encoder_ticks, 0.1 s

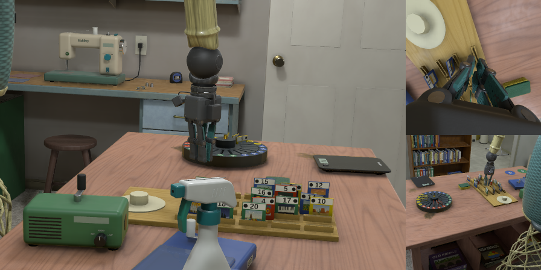R joints 128 20 -2 118 -55 -13 -75, 604 -349 885, 1 1 -100, 93 38 1, 8. Torso joints 761. Base. Camera -16 -1784 1271, 39 90 -21, 92 -39 4
3503,2281,2029,3389,1421,1900,1193,8,761,0,0,2048

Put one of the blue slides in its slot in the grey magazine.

3527,2327,1968,3425,1333,1924,1094,9,761,0,0,2048
